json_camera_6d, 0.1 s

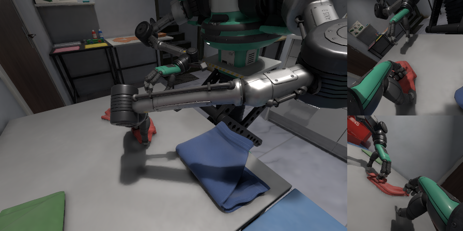R -68 -89 625, -43 88 21, -70 -18 -69, 49, tips 15 15 124, 21 79 126, 4 79 125, -13 79 122, -27 81 109. L -90 55 497, 2 74 67, 18 66 -73, 55, tips 15 -12 124, 21 -82 126, 4 -82 125, -13 -83 122, -27 -85 109. Base. Camera 487, -5 -82 -57
{"right": {"position": [-0.068, -0.089, 0.625], "rotation": [0.566, 0.443, -0.695, -0.703, -0.180, -0.688], "gripper": 0.049, "thumb": [0.015, 0.015, 0.124], "index": [0.021, 0.079, 0.126], "middle": [0.004, 0.079, 0.125], "ring": [-0.013, 0.079, 0.122], "little": [-0.027, 0.081, 0.109]}, "left": {"position": [-0.090, 0.055, 0.497], "rotation": [0.983, -0.137, 0.124, 0.184, 0.661, -0.727], "gripper": 0.055, "thumb": [0.015, -0.012, 0.124], "index": [0.021, -0.082, 0.126], "middle": [0.004, -0.082, 0.125], "ring": [-0.013, -0.083, 0.122], "little": [-0.027, -0.085, 0.109]}, "base": [0.000, 0.000, 0.000]}

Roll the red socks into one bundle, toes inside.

{"right": {"position": [-0.068, -0.089, 0.625], "rotation": [0.566, 0.443, -0.695, -0.703, -0.180, -0.688], "gripper": 0.048, "thumb": [0.015, 0.014, 0.124], "index": [0.021, 0.079, 0.126], "middle": [0.004, 0.078, 0.125], "ring": [-0.013, 0.078, 0.121], "little": [-0.027, 0.080, 0.110]}, "left": {"position": [-0.090, 0.055, 0.498], "rotation": [0.983, -0.134, 0.126, 0.184, 0.670, -0.719], "gripper": 0.049, "thumb": [0.015, -0.017, 0.124], "index": [0.021, -0.077, 0.126], "middle": [0.004, -0.077, 0.125], "ring": [-0.013, -0.078, 0.122], "little": [-0.027, -0.080, 0.109]}, "base": [0.000, 0.000, 0.000]}
